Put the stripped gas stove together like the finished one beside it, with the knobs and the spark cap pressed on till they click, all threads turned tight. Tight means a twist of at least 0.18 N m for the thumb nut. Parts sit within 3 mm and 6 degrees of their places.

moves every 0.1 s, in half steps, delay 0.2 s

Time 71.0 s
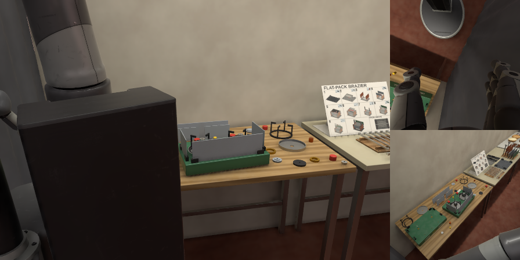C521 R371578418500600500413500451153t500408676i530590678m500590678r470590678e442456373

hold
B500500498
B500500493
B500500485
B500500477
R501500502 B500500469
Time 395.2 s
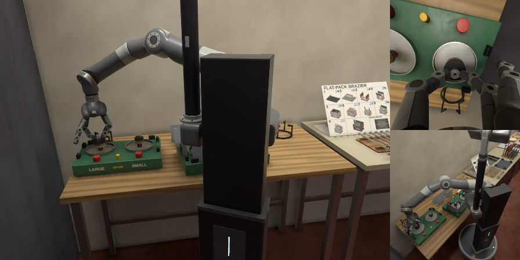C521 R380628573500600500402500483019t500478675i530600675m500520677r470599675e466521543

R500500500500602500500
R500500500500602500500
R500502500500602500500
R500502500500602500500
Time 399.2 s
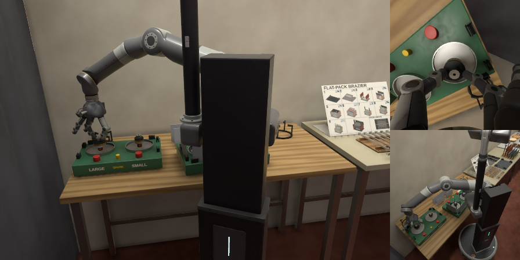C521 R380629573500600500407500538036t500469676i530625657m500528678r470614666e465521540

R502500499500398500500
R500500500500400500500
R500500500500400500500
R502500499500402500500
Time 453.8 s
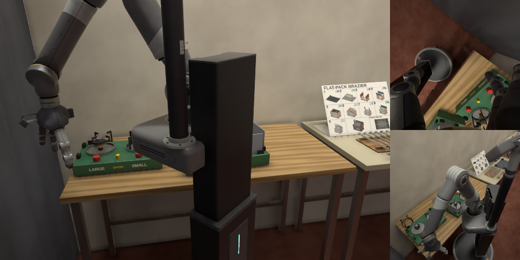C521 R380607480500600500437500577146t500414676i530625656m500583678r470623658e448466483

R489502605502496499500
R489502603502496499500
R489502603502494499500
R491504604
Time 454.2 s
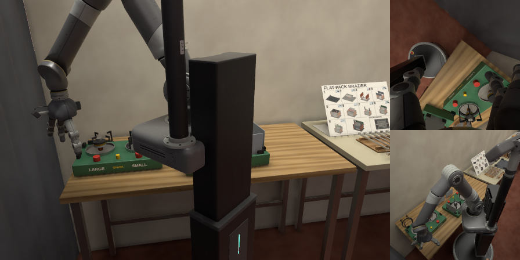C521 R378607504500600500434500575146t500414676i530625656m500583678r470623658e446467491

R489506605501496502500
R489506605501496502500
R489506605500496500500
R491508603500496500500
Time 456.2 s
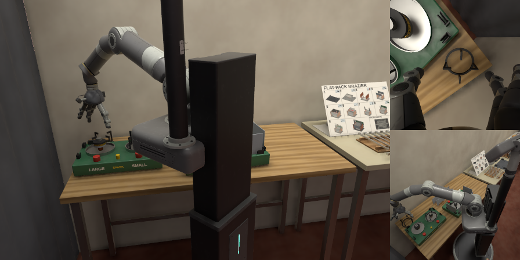C521 R367626616501600500421501561146t500414676i530625656m500583678r470623658e430518548

R496532514503496501500
R498516505
hold
hold
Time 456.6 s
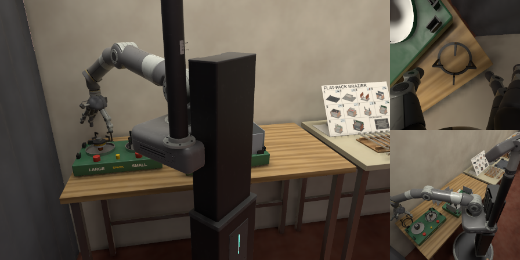C521 R367635623500600500419500559146t500414676i530625656m500583678r470623658e429533553

hold
R501512497
R501524497
R500530500
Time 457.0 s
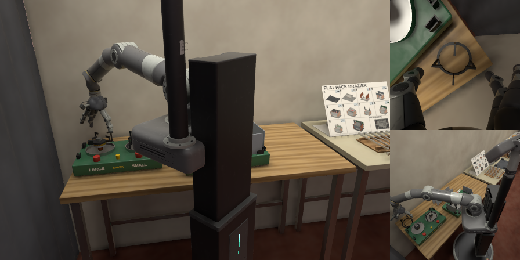C521 R367636623500600500419500559146t500414676i530625656m500583678r470623658e428534553

R500528500
R500528500
R500528500
R500524500
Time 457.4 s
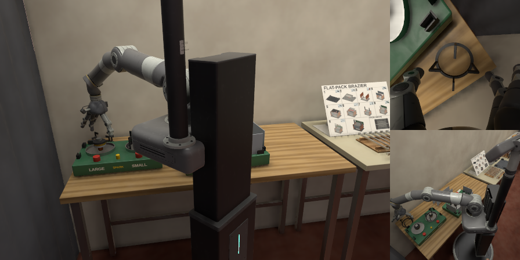C521 R367641623500600500419500559146t500414676i530625656m500583678r470623658e428537553

R500516500
R500508500
R500502500
hold
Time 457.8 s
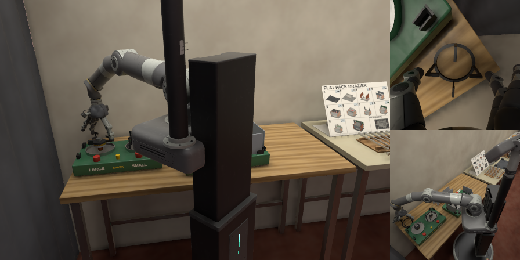C521 R367646623500600500419500559146t500414676i530625656m500583678r470623658e428541554

hold
Rt500504500m500496500
Rt500505500m500495500
hold
Rt500503500m500496500
Rt500502500m500496500
Rt500502500m500496500
Rt500503500m500496500
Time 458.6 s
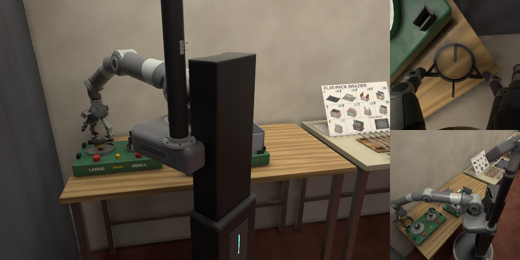C521 R367646623500600500419500559133t500420676i530625656m500576678r470623658e428541554

Rt500503500m500496500
Rt500503500m500496500
Rt500499500m500495500
Rt500504501i500499501m500493501
Rt500514503i500494505m500478502r500498502
Rt500526502i500493506m500463500r500494505
Rt500528502i500493506m500459499r500491507
Rt500529501i500492506m500458498r500490507
R500492500i500492506m500457498r500493505
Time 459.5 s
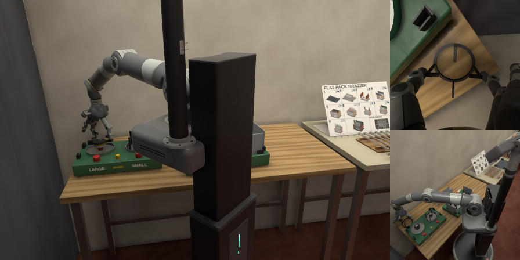C521 R367646623500600500419500559123t500424677i530620661m500570678r470619662e428541554

R500482500i500492506
R500468500i500492505r500501499
R501454497i500492505
R503430490i500492505r500502498
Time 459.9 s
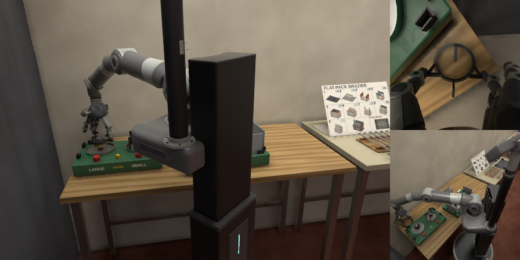C521 R367643623500600500419500559122t500425676i530610668m500570678r470606672e428538554

R506412479i500492505
R508406468i500492504
R512412456
R517422444
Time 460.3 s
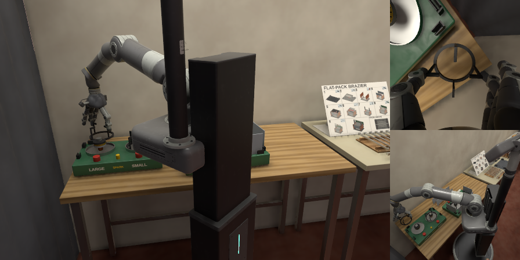C521 R367628620500600501419499559122t500425676i530602673m500570678r470602674e429526551

R519432432497502499500i500497501
R522444423
R522454416
R525468411
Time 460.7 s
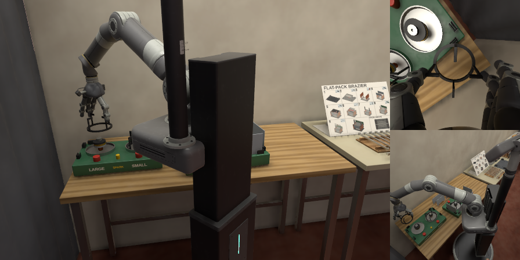C521 R371612606499600501420499560122t500425676i530596676m500570678r470602674e434505543

R526478409
R525494407
R525508411
R518536430
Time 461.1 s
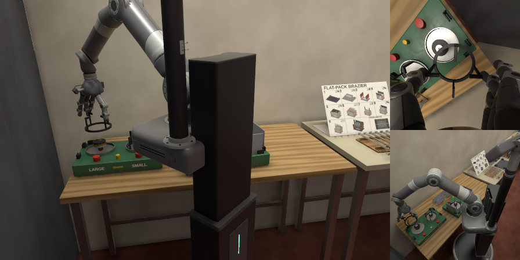C521 R376606587499600501420499560122t500425676i530595676m500570678r470602674e439488531

R512560454
R506566479498502501500
R502556493
R502538499500500500500
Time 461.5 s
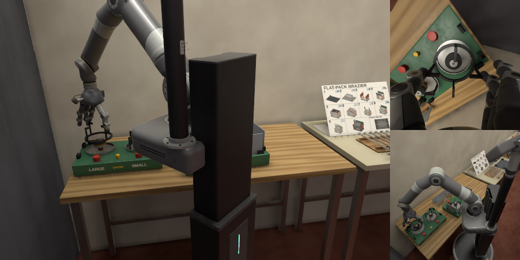C521 R380618573500600500420500560122t500425676i530595676m500570678r470602674e439484526

R502524499
R500510500
R500502500
hold
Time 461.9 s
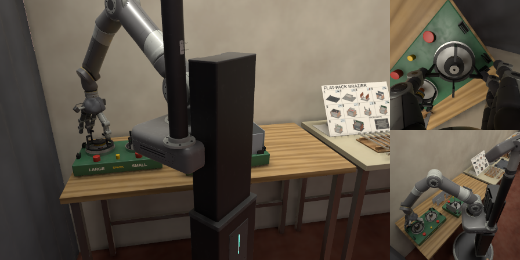C521 R380624573500600500420500560122t500425676i530595676m500570678r470602674e437488528

hold
R500500500
R500504500
R500508500
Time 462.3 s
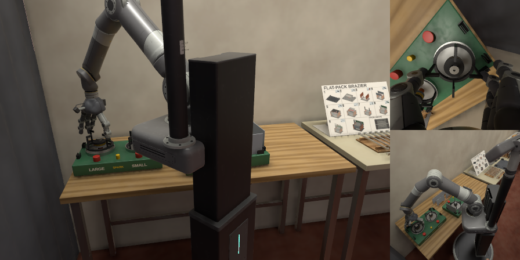C521 R380624573500600500420500560122t500425676i530595676m500570678r470602674e437488528

R500512500
R500516500
R500516500
R500512500
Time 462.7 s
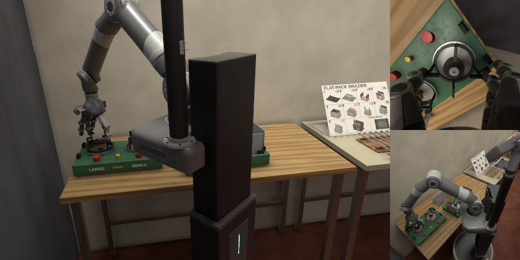C521 R380627573500600500420500560122t500425676i530595676m500570678r470602674e436489529

R502508499
R502504499
hold
hold
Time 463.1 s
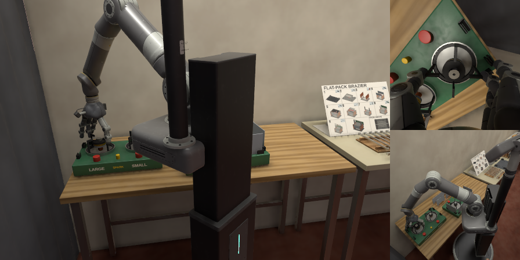C521 R380630573500600500420500560122t500425676i530595676m500570678r470602674e435490530

R500500500t500521502m500467500r500505497
Rt500507501m500489501r500502499
Rt500499500m500501500r500501500
R500496500t500498500m500502500r500499500
R500486500t500497500m500503500
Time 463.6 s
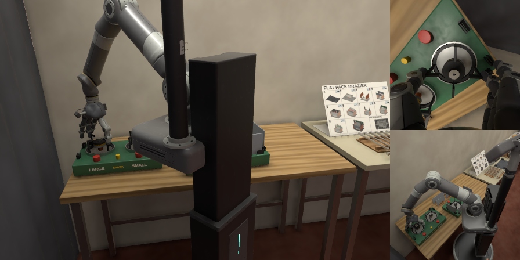C521 R380630573499600500420499560124t500424676i530595676m500571678r470603674e435491530

R500476500t500496501m500504501r500498501
R500468500t500490500i500514493m500511500r500510494
R500460500t500493500i500520489m500509500r500516489
R500458500t500497500i500522486r500517488
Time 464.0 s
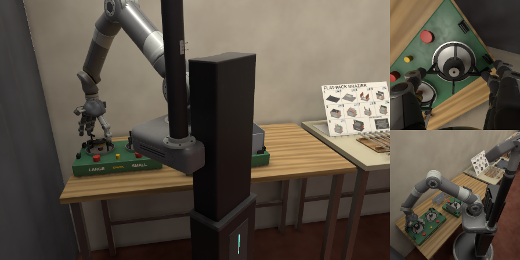C521 R380626573499600500420499560133t500419676i530595676m500575679r470601674e436489529

R502460499i500515489r500513490
R500476500i500511491r500510492
R500492500i500507494
hold
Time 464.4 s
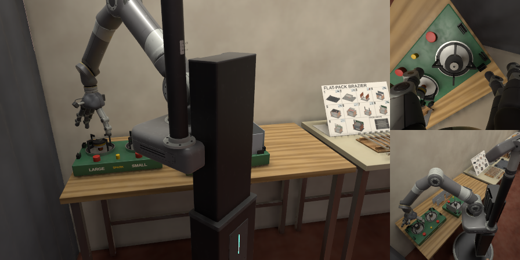C521 R380618573499600500420499560145t500415676i530618662m500583678r470620661e439485527

Ri500503498r500502498
Ri500501499r500501499
Rt500498500i500496504m500501500r500496503
Rt500496500i500484512m500504500r500488509
Rt500494500i500474517m500506500r500477515
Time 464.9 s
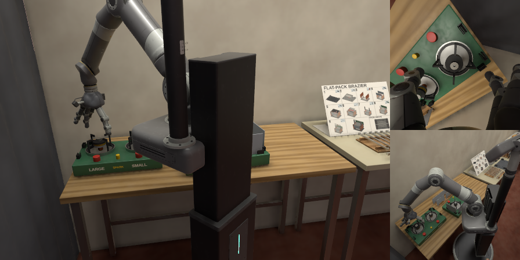C521 R380617573500600500420500560145t500415676i530625657m500583678r470623659e439484526

Rt500494500i500474516m500506500r500480512
Ri500479511
Rr500498500
hold
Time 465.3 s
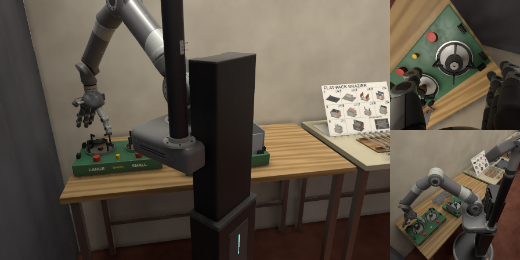C521 R380618573500600500420500560153t500409676i530602673m500589678r470598676e439484526

hold
R505490502500504500500t500505500i500495500m500495500r500496498
R515480506500508500500t500512500i500488500m500488500r500488498
R532476514501510502500i500489500m500489500
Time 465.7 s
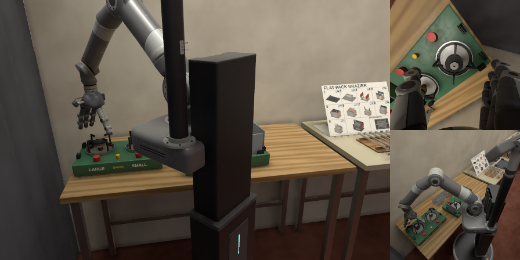C521 R380618573500600500420500560153t500407676i530591678m500591678r470590680e439484526

R550476523501512502500t500509499i500489499m500489499
R569476535503514501500t500508499i500489499m500489499r500492498
R582480542503516501500t500507500i500489500m500489500r500490500
R589486544501514502500t500507500i500488500m500488500r500489500
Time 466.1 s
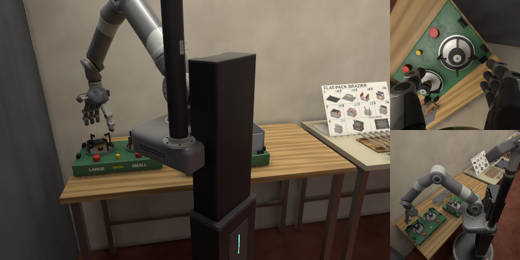C521 R386613576499600501425499566136t500419676i530578678m500578678r470578679e444480525

R590488545501514502500t500507500i500487500m500487500r500488500
R590490545500514500500t500508500i500488500m500488500r500489500
R591494545502514499500t500508499i500488500m500488500r500489500
R591496543502514499500t500509499i500488500m500488500r500488500
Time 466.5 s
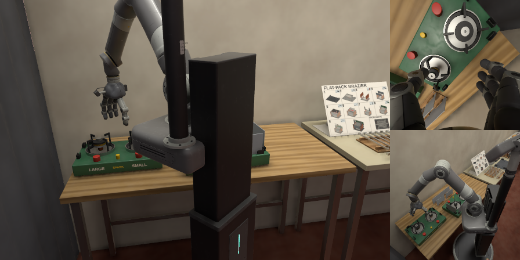C521 R405609586497600502433496574113t500427676i530563678m500563678r470566678e454475526

R589496544501514502500t500509499i500488500m500488500r500488500
R590498545501514502500t500510500i500488500m500488500r500488500
R590500545502516499500t500511500i500488500m500488500r500488500
R590502545502516499500t500511500i500488500m500488500r500488500
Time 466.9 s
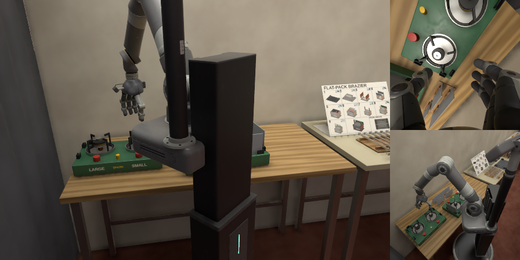C521 R428608596496600504442495581087t500437676i530547678m500547678r470550678e465473529

R589502544503514501500t500511500i500488500m500488500r500488500
R591504545503514501500t500512500i500488500m500488500r500488500
R591506545502514499500t500512500i500488500m500488500r500488500
R589508544502514499500t500512500i500494500m500490500r500488500
